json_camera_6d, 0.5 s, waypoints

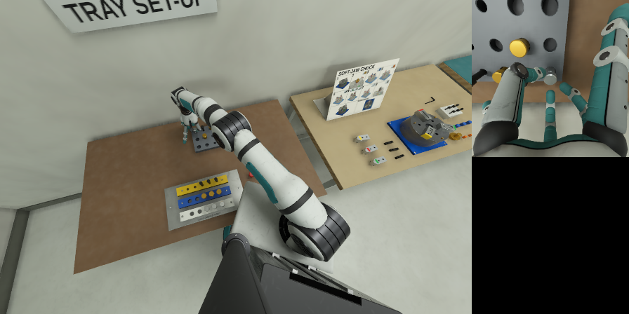R -256 -179 961, 0 41 91, -78 -57 25, 35, tips 0 -25 147, 109 -35 133, 15 21 146, -15 21 146, -113 -37 129. Base. Head 18 66. Camera 875, 0 -41 -91
{"arm": {"position": [-0.256, -0.179, 0.961], "rotation": [-0.622, 0.715, -0.320, -0.783, -0.568, 0.253], "gripper": 0.035, "thumb": [0.000, -0.025, 0.147], "index": [0.109, -0.035, 0.133], "middle": [0.015, 0.021, 0.146], "ring": [-0.015, 0.021, 0.146], "little": [-0.113, -0.037, 0.129]}, "base": [0.000, 0.000, 0.000], "head": [0.307, 1.147]}

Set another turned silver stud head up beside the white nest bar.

{"arm": {"position": [-0.256, -0.171, 0.976], "rotation": [-0.622, 0.715, -0.320, -0.783, -0.568, 0.253], "gripper": 0.023, "thumb": [0.000, -0.018, 0.147], "index": [0.113, -0.036, 0.129], "middle": [0.012, 0.017, 0.146], "ring": [-0.011, 0.015, 0.146], "little": [-0.113, -0.037, 0.129]}, "base": [0.000, 0.000, 0.000], "head": [0.306, 1.147]}
